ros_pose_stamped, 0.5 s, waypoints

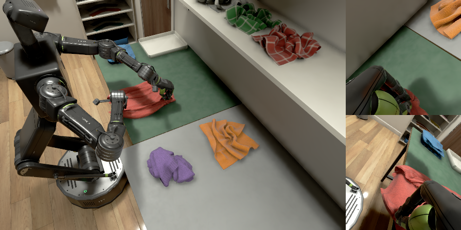R 285 -120 854, -5 0 -100, 18 98 -1, 0, tips 13 41 125, 21 46 124, 5 52 127, -12 47 122, -27 49 109. L 560 -173 885, 0 1 -100, -99 10 1, 0, tips 17 -38 123, 18 -52 126, 4 -46 125, -13 -47 122, -28 -49 110. Base. Camera 201 -1016 1803, 28 59 -76, 91 -42 0
right_pose: {position: {x: 0.2848, y: -0.1195, z: 0.8539}, orientation: {x: -0.089, y: -0.996, z: 0.003, w: 0.024}}
right_gripper: {position: 0.0000}
right_thumb: {thumb_x: 0.0129, thumb_y: 0.0408, thumb_z: 0.1246}
right_index: {index_x: 0.0206, index_y: 0.0459, index_z: 0.1241}
right_middle: {middle_x: 0.0052, middle_y: 0.0523, middle_z: 0.1268}
right_ring: {ring_x: -0.0124, ring_y: 0.0474, ring_z: 0.1216}
right_little: {little_x: -0.0272, little_y: 0.0494, little_z: 0.1094}
left_pose: {position: {x: 0.5601, y: -0.1730, z: 0.8848}, orientation: {x: -0.669, y: 0.743, z: 0.005, w: 0.001}}
left_gripper: {position: 0.0000}
left_thumb: {thumb_x: 0.0166, thumb_y: -0.0384, thumb_z: 0.1226}
left_index: {index_x: 0.0182, index_y: -0.0522, index_z: 0.1257}
left_middle: {middle_x: 0.0036, middle_y: -0.0461, middle_z: 0.1253}
left_ring: {ring_x: -0.0126, ring_y: -0.0465, ring_z: 0.1220}
left_little: {little_x: -0.0280, little_y: -0.0494, little_z: 0.1096}
base: {forward: 0.0000, left: 0.0000, turn_left: 0.000}

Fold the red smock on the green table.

right_pose: {position: {x: 0.2858, y: -0.1056, z: 0.8673}, orientation: {x: -0.094, y: -0.995, z: 0.002, w: 0.032}}
right_gripper: {position: 0.0003}
right_thumb: {thumb_x: 0.0186, thumb_y: 0.0683, thumb_z: 0.1121}
right_index: {index_x: 0.0192, index_y: 0.0330, index_z: 0.1185}
right_middle: {middle_x: 0.0051, middle_y: 0.0419, middle_z: 0.1214}
right_ring: {ring_x: -0.0123, ring_y: 0.0473, ring_z: 0.1215}
right_little: {little_x: -0.0271, little_y: 0.0493, little_z: 0.1094}
left_pose: {position: {x: 0.5534, y: -0.1373, z: 0.9565}, orientation: {x: -0.673, y: 0.740, z: 0.005, w: 0.001}}
left_thumb: {thumb_x: 0.0182, thumb_y: -0.0576, thumb_z: 0.1143}
left_index: {index_x: 0.0194, index_y: -0.0370, index_z: 0.1194}
left_middle: {middle_x: 0.0047, middle_y: -0.0395, middle_z: 0.1215}
left_ring: {ring_x: -0.0126, ring_y: -0.0471, ring_z: 0.1219}
left_little: {little_x: -0.0279, little_y: -0.0496, little_z: 0.1096}
base: {forward: 0.0000, left: -0.0001, turn_left: 0.000}
